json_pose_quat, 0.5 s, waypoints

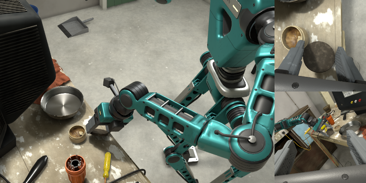R 497 -236 255, 13 99 -7, 91 -15 -39, 94. L 515 227 34, 43 -21 -88, -89 -24 -38, 58. Camera 524 760 721, -15 -70 -70, -99 14 8
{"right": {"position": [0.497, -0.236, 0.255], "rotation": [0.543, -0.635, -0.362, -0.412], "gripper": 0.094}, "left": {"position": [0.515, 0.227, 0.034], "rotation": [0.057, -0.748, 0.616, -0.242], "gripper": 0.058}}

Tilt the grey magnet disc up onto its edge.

{"left": {"position": [0.514, 0.253, 0.036], "rotation": [0.166, -0.600, 0.777, -0.090], "gripper": 0.050}}
